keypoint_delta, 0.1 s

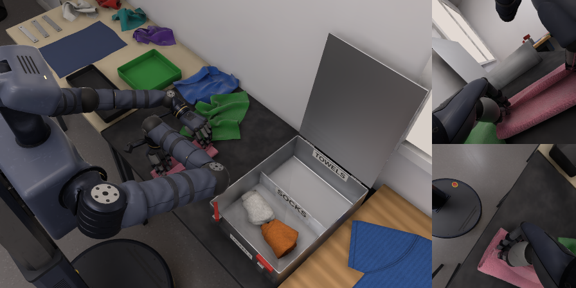R -212 1230 821, 36 81 -46, -50 58 64, 0, tips 13 39 125, 23 53 127, 4 53 126, -13 48 122, -28 49 109. L -64 1230 948, 41 81 -41, -58 58 57, 0, tips 14 -39 125, 21 -52 126, 4 -52 126, -13 -47 121, -28 -49 109. Base. Camera 2062, -1 79 61, 100 1 0

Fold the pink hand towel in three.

R510492490479523526477517529t503500497i498505499m500509499r500512500l500513500 L509491490475517526477523524t502500497i500497499m500491499r500487501l498487501 B500500500
